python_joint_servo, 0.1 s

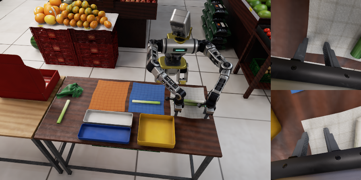R joints 95 7 -116 57 -71 72 -39, 552 -54 16, -1 0 -100, -100 9 1, 37. L joints 88 22 -102 57 -84 79 -60, 576 169 16, -1 0 -100, -100 9 1, 36. Torso joints 341. Base. Camera 1411 -358 1159, -69 -1 -72, -1 100 0
right.servo_j([1.652, 0.115, -2.028, 0.986, -1.238, 1.253, -0.683])
right.gripper.move(0.037)
left.servo_j([1.538, 0.378, -1.780, 0.991, -1.470, 1.374, -1.055])
left.gripper.move(0.036)
torso.move(0.341)
base.move(0.000, 0.000, 0.000)

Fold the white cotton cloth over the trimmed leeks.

right.servo_j([1.650, 0.113, -2.028, 0.982, -1.240, 1.250, -0.685])
left.servo_j([1.537, 0.377, -1.780, 0.988, -1.470, 1.372, -1.057])
